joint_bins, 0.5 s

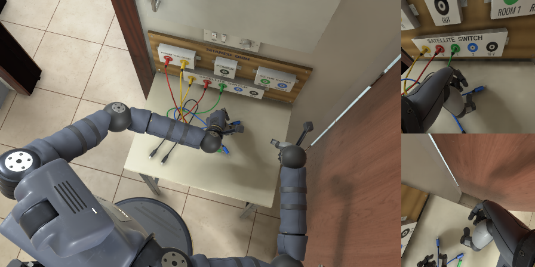R joints 50 53 -49 93 62 -78 116, 599 -294 146, 22 66 -72, 26 -75 -61, 11, tips 18 29 106, 18 65 108, 6 44 74, -10 41 66, -22 40 59. L joints 61 -5 -93 63 18 -78 136, 611 -100 35, 32 -32 -89, -71 -70 0, 10, tips 18 -29 106, 18 -64 107, 6 -44 74, -10 -40 66, -21 -39 60. Torso joints 701. Base. Camera 149 -267 1368, 26 17 -95, 54 -84 0

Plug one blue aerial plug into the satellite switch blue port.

128 128 128 128 128 128 128 30 128 128 128 128 128 128 128 128 128 128 128 128 128 128 128 125 116 129 99 127 144 123 27 128 128 128 128 128 128 128 128 128 128 128 128 128 128 128 128 128 128 128
